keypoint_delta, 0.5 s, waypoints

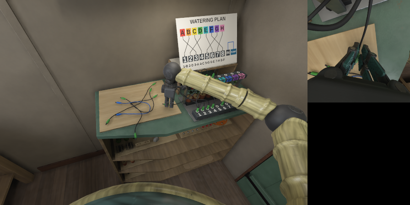R 94 589 592, 2 100 3, -24 4 -97, 10. Base. Camera 1519, 0 70 72, 100 0 0

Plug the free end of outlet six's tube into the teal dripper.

R550390380530472573552483596 B500500500
